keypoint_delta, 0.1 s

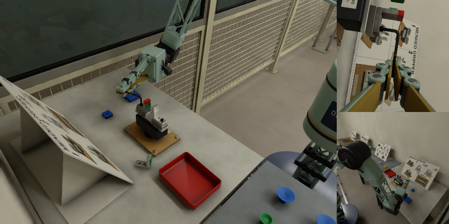R -138 497 703, -45 -1 -89, 0 -100 0, 4. Camera 635, 2 64 76, 100 -3 0

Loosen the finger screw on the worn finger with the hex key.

R500500500499497500499506500
